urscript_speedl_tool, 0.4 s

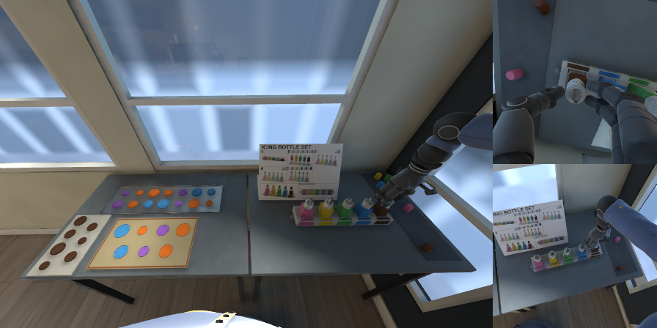R 627 601 436, 1 100 0, -98 1 -18, 37, tips 0 -30 176, 15 29 178, -15 29 178. Base. Camera 1527, 0 66 75, 100 1 0

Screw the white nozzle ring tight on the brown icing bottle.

speedl(in_tool([-0.003, 0.002, 0.000, 0.00, 0.00, -1.75]), a=5)
rq_move(193)
set_thumb([0.000, 0.000, 0.000])
set_index([0.000, 0.000, 0.000])
set_middle([0.000, 0.000, 0.000])
set_base([0.000, 0.000, 0.000])
